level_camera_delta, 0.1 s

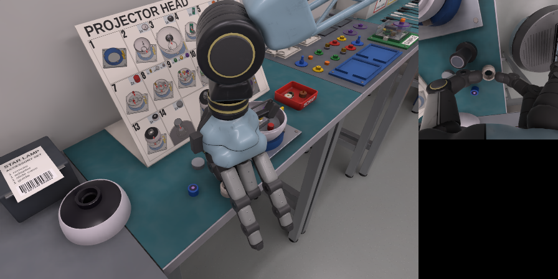R 19 420 348, 1 100 0, 50 0 -87, 23, tips 0 -23 158, 30 124 157, 0 23 161, -30 125 157. Camera 439, -3 66 75, 100 4 0

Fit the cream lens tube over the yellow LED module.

R500500500500500500484t500500498i500497503m500494497r500496504
